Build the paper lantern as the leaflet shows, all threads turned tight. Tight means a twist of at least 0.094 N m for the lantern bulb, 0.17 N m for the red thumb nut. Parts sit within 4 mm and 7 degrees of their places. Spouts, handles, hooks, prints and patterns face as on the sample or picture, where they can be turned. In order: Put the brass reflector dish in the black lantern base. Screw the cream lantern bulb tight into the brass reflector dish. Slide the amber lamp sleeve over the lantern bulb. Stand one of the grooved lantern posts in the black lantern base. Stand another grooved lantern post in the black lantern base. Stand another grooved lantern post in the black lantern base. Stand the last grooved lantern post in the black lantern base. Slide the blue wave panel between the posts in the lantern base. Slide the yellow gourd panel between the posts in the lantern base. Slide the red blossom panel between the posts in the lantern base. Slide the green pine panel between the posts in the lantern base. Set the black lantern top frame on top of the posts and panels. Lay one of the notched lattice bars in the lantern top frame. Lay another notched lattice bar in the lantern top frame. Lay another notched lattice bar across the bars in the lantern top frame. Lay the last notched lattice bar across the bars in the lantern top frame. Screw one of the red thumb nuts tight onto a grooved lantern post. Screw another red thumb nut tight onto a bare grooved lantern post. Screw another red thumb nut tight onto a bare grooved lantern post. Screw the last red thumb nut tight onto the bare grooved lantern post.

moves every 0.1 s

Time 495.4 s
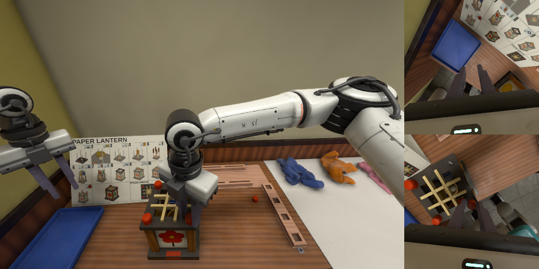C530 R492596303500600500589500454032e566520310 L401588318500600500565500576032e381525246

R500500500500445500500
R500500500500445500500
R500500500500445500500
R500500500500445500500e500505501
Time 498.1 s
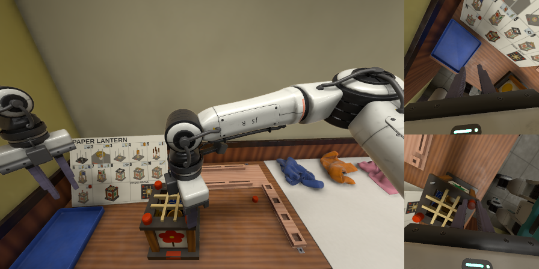C530 R492596303500600500528500404024e566516310 L401588318500600500565500576032e381525246

R500501500500555500500
R500501500500555500500e498489496
R500501500500555500500
R500501500500555500500
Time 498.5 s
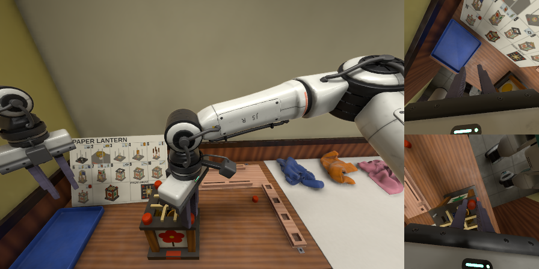C530 R492596303500600500446500416024e565512308 L401588318500600500565500576032e381525246

R500501500500555500500
R500501501500555500500e497487495
R500501501500555500500
R500501501500555500500
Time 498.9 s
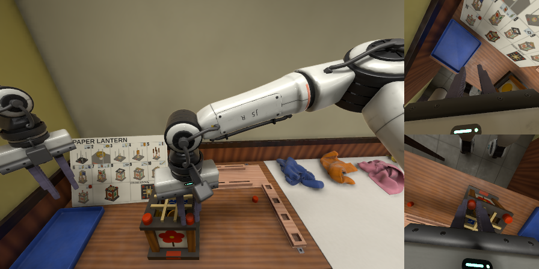C530 R492596303500600500401500485024e564507306 L401588318500600500565500576032e381525246

R500501501500555500500
R500501501500555500500e495485492
R500501501500555500500
R500501501500552500510
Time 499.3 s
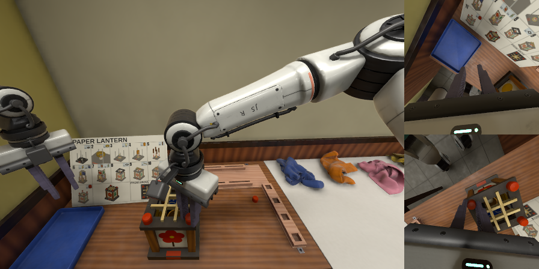C530 R492596303499600500423500563024e562501303 L401588318500600500565500576032e381525246

R500501501500537500508
R500501501500520499500
R500500500500508499500
hold
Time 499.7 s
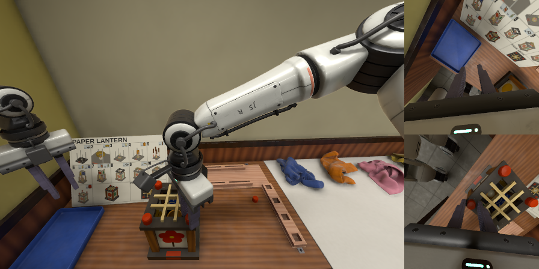C530 R492596303500600500443500582032e561498301 L401588318500600500565500576032e381525246

hold
hold
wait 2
R500500500500477501500
R500500500500453501500
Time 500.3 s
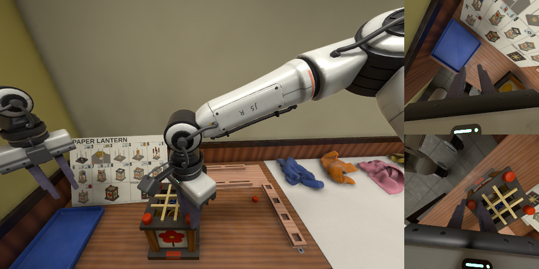C530 R492596303500600500425500566032e562500302 L401588318500600500565500576032e381525246

R500500500500445500500
R500500500500443500500
R500500500500442500500e503511506
R500500500501443500500
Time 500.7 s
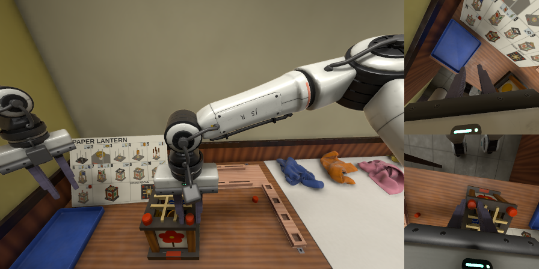C530 R492596303500600500401500484032e564506305 L401588318500600500565500576032e381525246

R499500500500443500500
R500500500500442500500
R500500500500442500500
R500500499500443500500e503511504
